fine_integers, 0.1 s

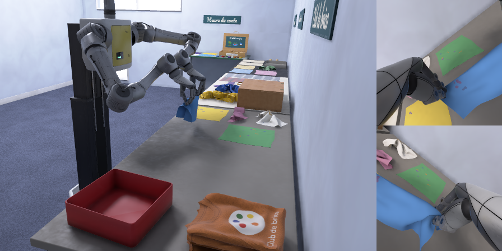R 553 -89 179, 3 0 -100, 100 3 3, 0, tips 17 43 134, 27 55 136, 3 51 135, -11 51 131. L 546 122 179, 3 0 -100, -100 -3 -3, 0, tips 18 -45 135, 25 -52 135, 8 -54 136, -11 -52 132. Base. Camera 1018 -1572 586, -28 90 -33, 95 31 3
55315,-8871,17854,21677,22446,262,0,1725,4250,13376,2692,5462,13561,338,5126,13498,-1137,5055,13132,54631,12224,17887,-22445,21707,-273,0,1754,-4469,13452,2487,-5169,13493,807,-5427,13636,-1129,-5172,13154,0,0,0

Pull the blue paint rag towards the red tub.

55315,-8796,17866,21680,22446,268,0,2068,7341,11847,2044,3711,12735,526,4191,12980,-1135,5097,13148,54630,12323,17873,-22441,21701,-267,0,2112,-7754,11825,1995,-3460,12663,569,-4204,13032,-1130,-5166,13155,-1,-228,-2
